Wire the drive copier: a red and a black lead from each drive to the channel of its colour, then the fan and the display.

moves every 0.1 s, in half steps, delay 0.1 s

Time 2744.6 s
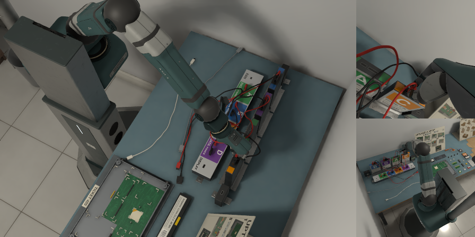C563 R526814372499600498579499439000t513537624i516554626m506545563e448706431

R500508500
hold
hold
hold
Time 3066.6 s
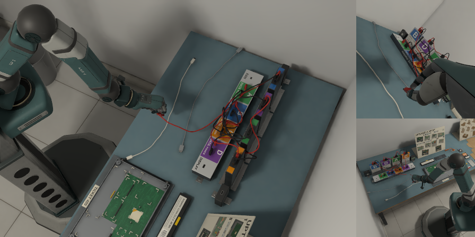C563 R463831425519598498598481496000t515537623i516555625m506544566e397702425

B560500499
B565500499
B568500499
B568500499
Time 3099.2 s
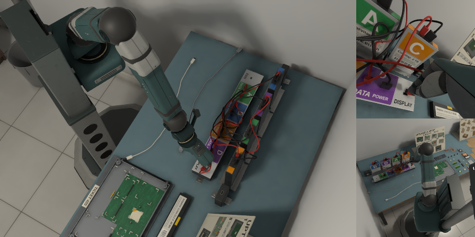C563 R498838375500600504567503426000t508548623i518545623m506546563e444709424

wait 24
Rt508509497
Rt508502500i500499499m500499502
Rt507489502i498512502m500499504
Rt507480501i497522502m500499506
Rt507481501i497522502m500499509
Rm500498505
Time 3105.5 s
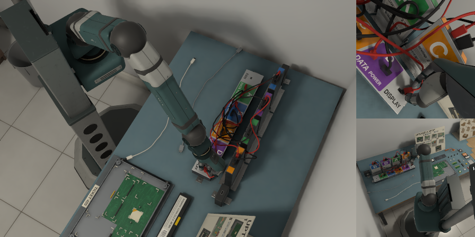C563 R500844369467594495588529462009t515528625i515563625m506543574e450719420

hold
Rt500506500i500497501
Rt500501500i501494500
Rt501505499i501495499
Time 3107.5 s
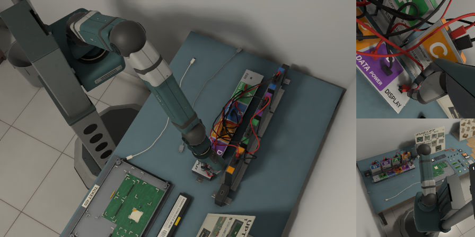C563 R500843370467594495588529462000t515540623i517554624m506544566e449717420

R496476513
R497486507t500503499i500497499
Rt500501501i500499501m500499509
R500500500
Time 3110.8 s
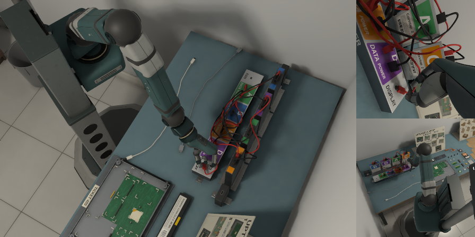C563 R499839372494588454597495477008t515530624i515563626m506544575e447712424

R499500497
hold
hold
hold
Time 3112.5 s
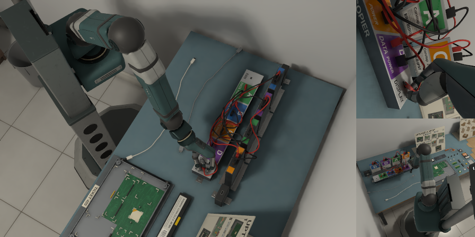C563 R497845370493587452597495477001t515534624i516557626m506544575e449716421

Rt499500500i500498499
Rt500504498i501494498m500500499
Rt500505498i501493498m500500497
hold
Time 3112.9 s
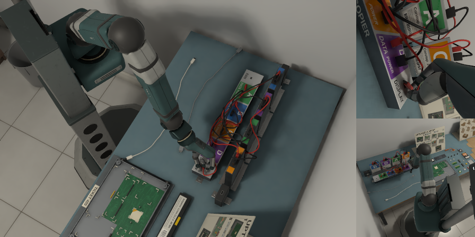C563 R497845370493587452597495477000t515536624i517553625m506544574e449716421

Rm500500497
Rm500500497
Rm500500497
Rm500500497
Rm500500497
hold
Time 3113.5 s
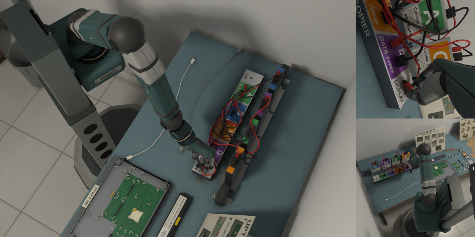C563 R497845370493587452597495477000t515536624i517552625m506544567e449716421

Rm500500498
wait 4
R498494504500500500500
R497486505
R497482505
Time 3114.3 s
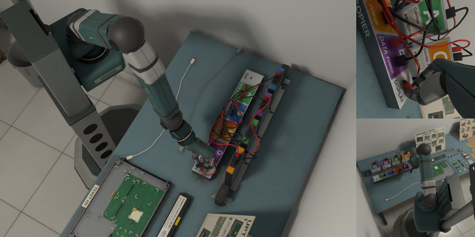C563 R497844371493588452597495477000t515536624i517552625m507544566e448715422

R499484506
R500490504
hold
hold
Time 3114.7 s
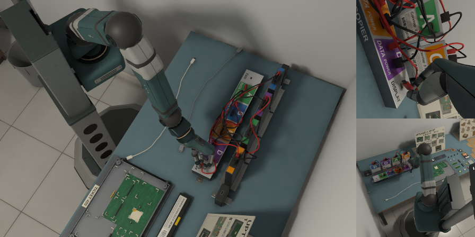C563 R497841372494588452597494477000t515536624i517552625m507544566e447713423

R500500500500500500500
R498498499503502499500
R493492501511510496500
R485486504519520493500
R481482507524526492500
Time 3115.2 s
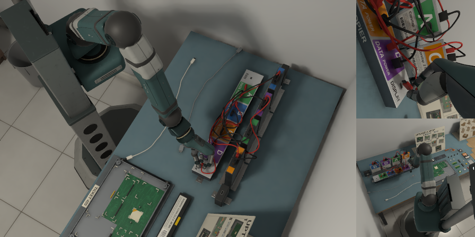C563 R496840372493590457596494472000t515536624i517552625m507544566e446711424

R479482507524526492500
R476486513525526494500
R473492520526526497500
R469496527527526500500
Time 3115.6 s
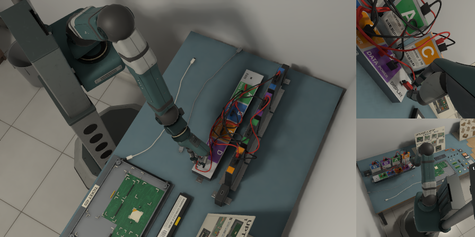C563 R491837375491597476588496453000t515536624i517552625m507544566e442706426

R467498531527524500500
R466500535526526501500
R464500538526526501500
R464502543525526503500
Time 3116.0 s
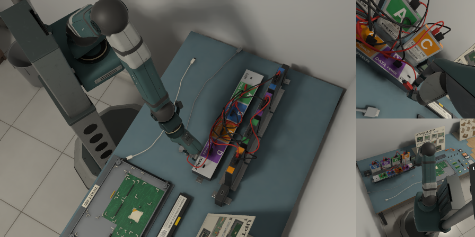C563 R484837383489599497578507437000t515536624i517552625m507544566e438703428

R466506548525526503500
R467510551523528502500
R469514556523528502500
R470518563521528501500
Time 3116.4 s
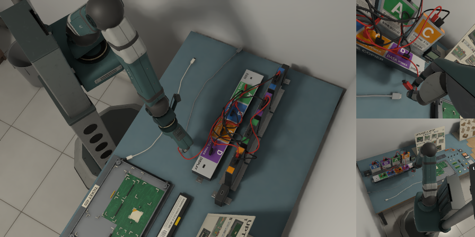C563 R476839395489598517564520425000t515536624i517552625m507544566e437700430

R472522568521530501500
R471526570520530501500
R471530570518530500500
R475534561515526501500
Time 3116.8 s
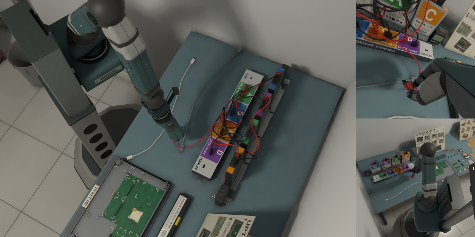C563 R470844410495594533546532417000t515536624i517552625m507544566e439701432

R481538549513522500500
R489536532507516499500
R493532519503508499500
R497520510
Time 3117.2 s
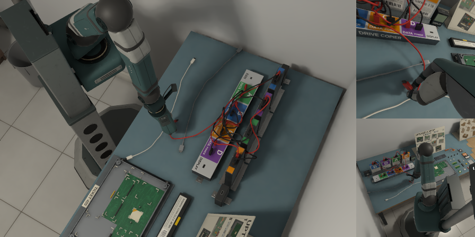C563 R466851419500591541534538414000t515536624i517552625m507544566e444706429

R501506503500502500500
R500500500
R500500500500500500500
R500500500i500497499
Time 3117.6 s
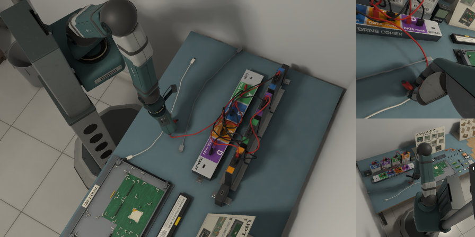C563 R466853420501591541533539414000t515536624i517552625m507544566e445707429

Rt500498500i500504500m500500502
Rt500487501i499518501m500498504
Rt500479501i499526501m500500507
Rt500481500i499523500
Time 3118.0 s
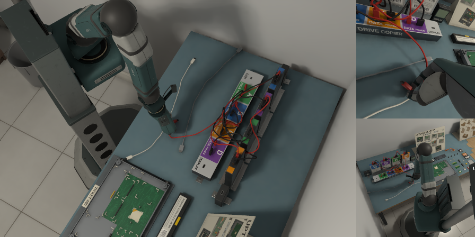C563 R466853420501591541533539414006t515530624i516560625m507543569e445707429

Rt500488500i499520501
Ri498519501m500500502
Ri498519501
Ri498521501
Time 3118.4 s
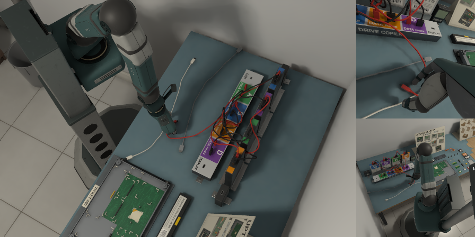C563 R466852420501591541534538414026t515515624i516569624m507544574e445706429

Ri498522500
Ri498523500
Ri498524500
Ri498524500
Ri498525500
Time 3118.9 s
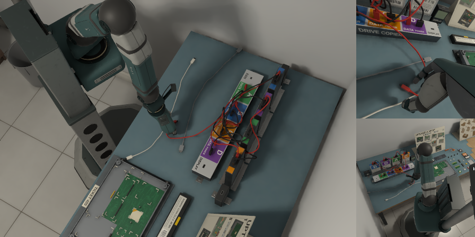C563 R466852420501591541534538414029t515514625i516573624m507543574e444706429

Ri498526500
Ri498527499
Ri498528499
Ri498528498
Ri497529498
Ri497530498
hold
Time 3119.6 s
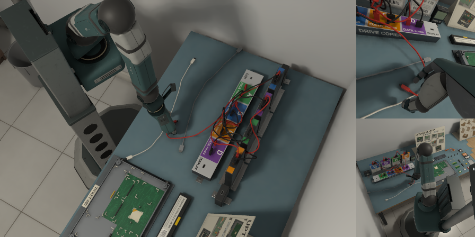C563 R466851420501591540534538414030t515514625i516575625m507543574e444706429

Ri497531497
hold
Ri498531496
Ri498531496
Ri498532496
hold
Ri497531495
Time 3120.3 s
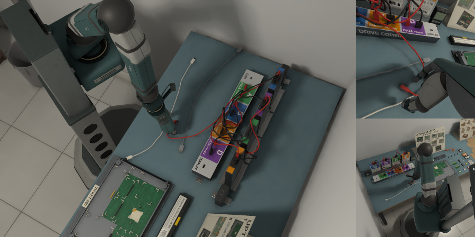C563 R466851419502592540534537414032t515514625i515579626m507543574e444705429

Ri497531495
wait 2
R503502504t500506500i498510500
R500488504t500512500i499492501
R498472504500498500500t500512500i501489500
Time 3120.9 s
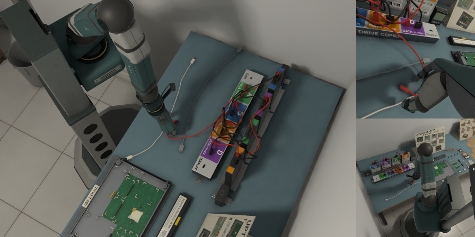C563 R466850419502592540534537414034t515517625i514589625m507543574e442704430

R494456504496492498500t500510500i502490500
R490450497490486497500t500504499i501492499
R488454492485482495500t500502500i500494500
R494468490487484496500t500499500i500497500
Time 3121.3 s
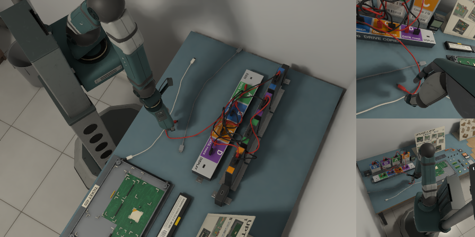C563 R464841419501594535541532414016t515528624i515574625m507543574e435696436

R498484495494492499500t500504499i500496499m500500499
Rt500501500i500495500m499500500
hold
Rm500500501
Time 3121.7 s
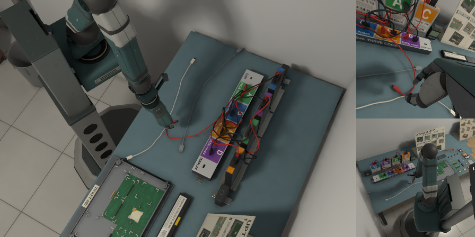C563 R464838418500595531546528415011t515529624i515569625m506543574e433695438

Rt500502499i500498499
Rt499500500i500498500
R499498497498498499500t500499500
hold
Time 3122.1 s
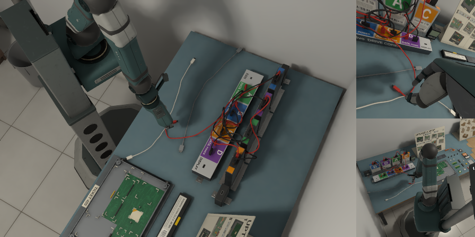C563 R464838417500595531546527416010t515529624i515566625m506543574e433694438

R500500500500498500500
hold
hold
hold
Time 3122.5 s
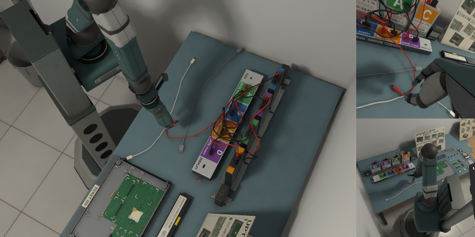C563 R464838417499595530547527416011t515528624i515565626m506543574e433694438

R499498497
R499496497500498500500
hold
R500500500500500500500
hold
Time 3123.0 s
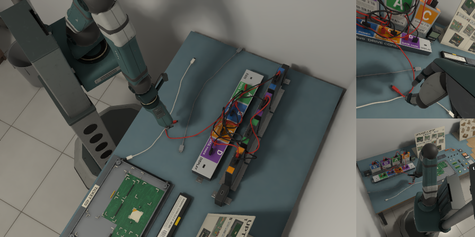C563 R464837417499595530547527416011t515528624i515565626m506543574e432694438

hold
B499500500
B492500500
B480500500
B466500500
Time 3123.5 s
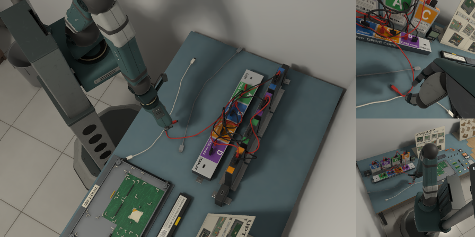C563 R461837415499595530547527416011t515528624i515565626m506543574e429694436

B453500500
B444500500
B440500500
B439500500
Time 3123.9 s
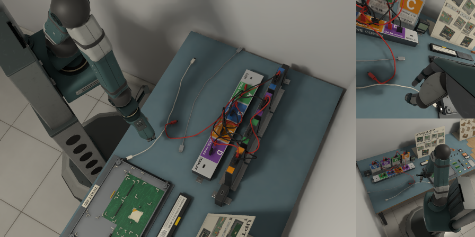C563 R442837402499595530547527416011t515528624i515565626m506543574e411694423

B442500500
B448500500
B458500500
B471500500
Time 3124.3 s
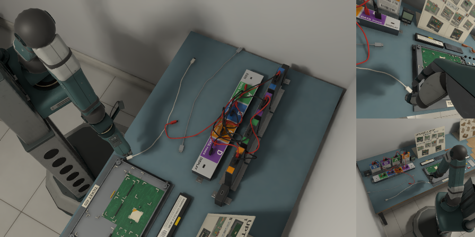C563 R424837389499595530547527416011t515528624i515565626m506543574e393694410

B486500500
hold
hold
hold
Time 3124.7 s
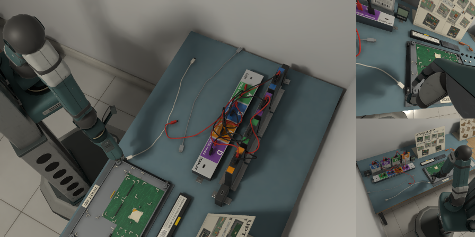C563 R421837387499595530547527416011t515528624i515565626m506543574e390694408

hold
hold
hold
R532512502495506487500
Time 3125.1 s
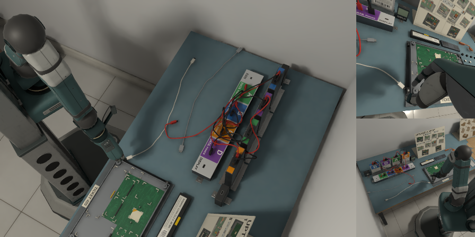C563 R421837387499595530547527416011t515528624i515565626m506543574e390694408

R564526506492512472500
R578528513492514465500
R575524519495512464500
R567520526498512463500
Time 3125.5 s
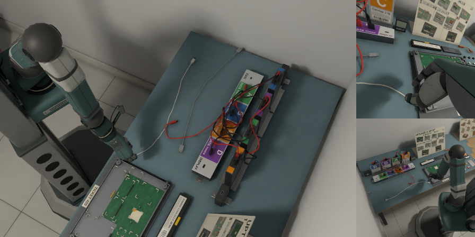C563 R436842389522594525544513411011t515528624i515565626m506543574e402703405

R563516530499510462500
R559512535501508461500
R552508539505508462500
R545504544507506461500
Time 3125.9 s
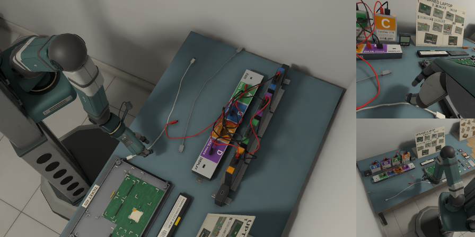C563 R450845396549584523540502408011t515528624i515565626m506543574e415714406

R540502546509504462500
R535500548511504463500
R527496551511502463500
R521494552513500464500
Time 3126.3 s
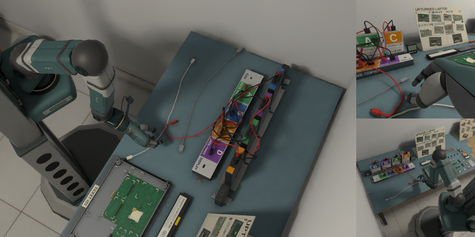C563 R458844406570566527537499407011t515528624i515565626m506543574e426726410

R517496553516498463500
R512502554517498464500
R509510551517496468500
R508526535510496480500
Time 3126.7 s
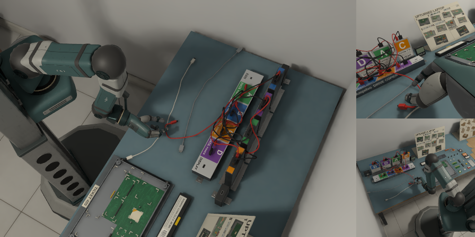C563 R461843417583543535538500408011t515528624i515565626m506543574e435740416

R507536519504496491500
R504528506
hold
hold
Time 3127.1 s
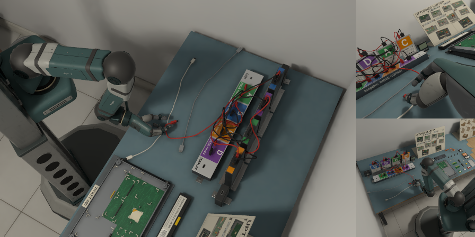C563 R462848419584539537540500408011t515528624i515565626m506543574e438749417

hold
R515512505502498501500t500502500i500496499
R528524511502496501500t501506499i501493498m500500498
R523528511500496500500t500502500i500497500m500500499
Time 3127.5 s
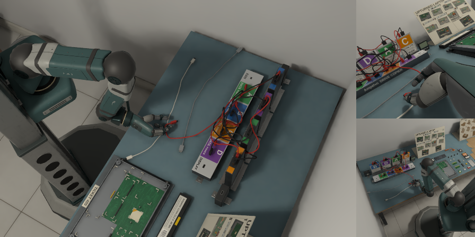C563 R465851421584539538541501409008t515530624i516562625m506543574e438750418

R513526506500498500500t500499500i500502500m499500500
R504516502i499504501m500500501
hold
hold
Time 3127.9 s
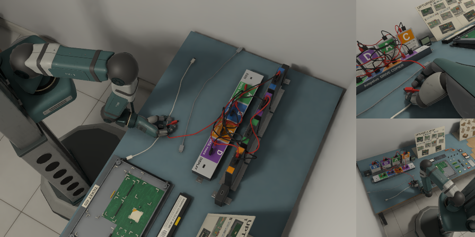C563 R467854421583539539542501409009t515529624i515564625m506543574e439753419

hold
R502502501495498497500
R504502502489496495500m500501501
hold
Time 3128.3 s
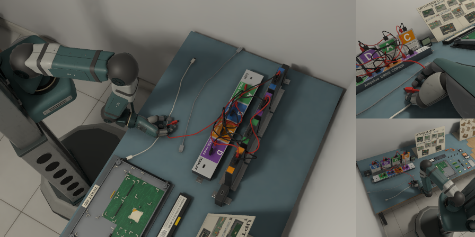C563 R467855421583539539543497410009t516529624i515564625m507543574e439755419

hold
hold
Rt499500501m499500500
hold
R504500500
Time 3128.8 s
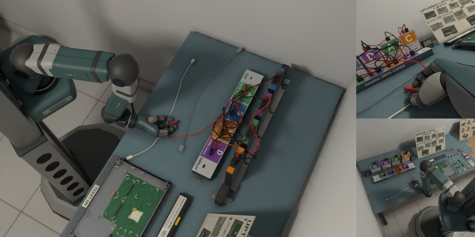C563 R467855421583539539544496410010t516529624i515564625m506544575e439755419

R507500499499500497500t498500500
R505500498
Rm501500500
hold
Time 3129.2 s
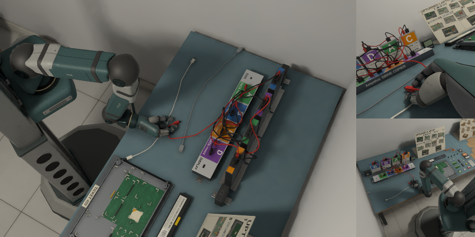C563 R468854421584538538544495410010t516529625i515564625m506544575e439755419

hold
Rt498501499
hold
Rt499507499i501495500
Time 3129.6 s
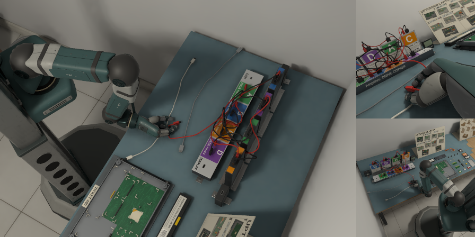C563 R468854421584538538544495410009t515529624i515564625m507544575e439755419

Rt499505500
Rt500504500i501495500
Rt500503500i500495500
Rt500504500i500495500
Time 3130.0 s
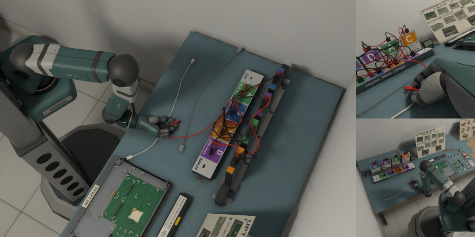C563 R468854421584538538544495410002t516534624i516559626m507544575e439755419

Ri500495500
Rt500504500i501495500
Rt500503499i501495499m500500499
Rt500508498i502490497m500500497
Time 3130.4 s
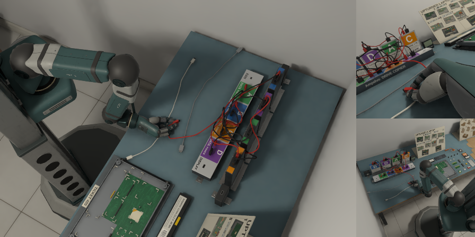C563 R468854421584538538543495410000t516536625i516556627m507544575e439755419

Rt500513496i502485495
Rt501514496i502486495m500500497
Rm500500497
Ri503486495m500500497
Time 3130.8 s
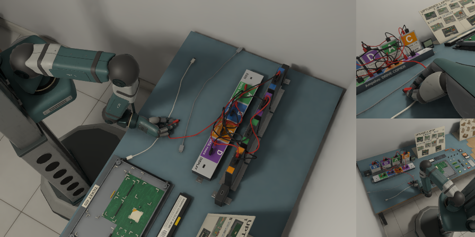C563 R468854421584538538544495410000t516537625i516554626m507544571e439755419

Rm500500497
Rm500500497
hold
Rm500500497
